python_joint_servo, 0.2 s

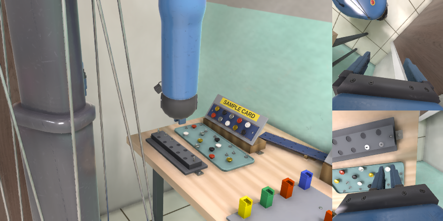R joints -19 2 98 0 -100 54, 431 -92 77, 0 0 -100, 57 82 0, 19. L joints 24 -5 116 0 -112 -26, 371 342 136, 0 0 -100, 5 100 0, 94. Torso joints 736. Base. Camera -652 -490 617, 84 36 -40, 40 -92 2
right.servo_j([-0.339, 0.042, 1.710, 0.002, -1.749, 0.948])
right.gripper.move(0.019)
left.servo_j([0.412, -0.079, 2.032, 0.005, -1.951, -0.458])
left.gripper.move(0.094)
torso.move(0.736)
base.move(0.000, 0.000, 0.000)

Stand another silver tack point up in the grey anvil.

right.servo_j([-0.305, 0.165, 1.545, 0.000, -1.705, 0.913])
left.servo_j([0.411, -0.080, 2.034, 0.006, -1.952, -0.457])
